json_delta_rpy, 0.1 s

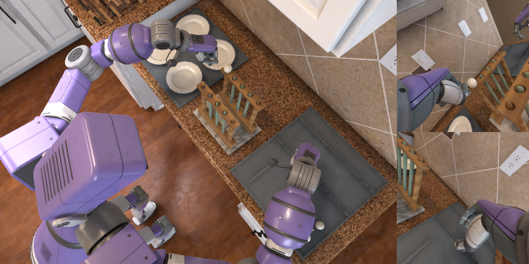R 625 -302 216, 0 0 -100, 98 22 0, 38, tips 14 20 124, 24 73 126, 6 73 125, -10 40 66. L 652 140 289, 19 -11 -98, -84 49 -22, 0, tips 35 -65 102, 21 -42 63, 6 -40 64, -10 -38 59. Base. Camera 273 -269 1118, 19 27 -94, 74 -67 -5

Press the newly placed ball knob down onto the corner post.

{"right": {"position": {"x": -5.4, "y": -18.5, "z": -14.9}, "rotation": {"roll": 0.0, "pitch": 0.0, "yaw": -0.6}}, "left": {"position": {"x": 3.6, "y": -7.4, "z": -1.3}, "rotation": {"roll": -0.1, "pitch": -0.2, "yaw": 0.0}}}
